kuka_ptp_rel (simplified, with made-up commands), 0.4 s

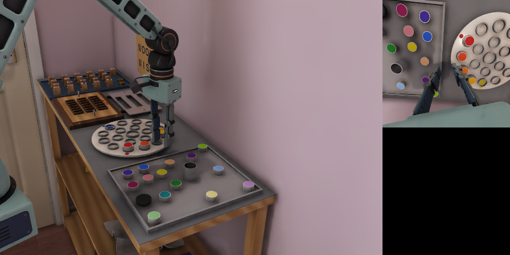R joints -13 31 -16 102 11 49 -13, 524 9 67, 0 1 -100, -9 100 1, 36. Torso joints 336. Camera -102 -724 568, 64 63 -44, 71 -70 3

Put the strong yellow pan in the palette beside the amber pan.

PTP_REL {A1 6.45, A2 -5.95, A3 -1.08, A4 10.98, A5 -0.51, A6 -5.05, A7 -8.51}
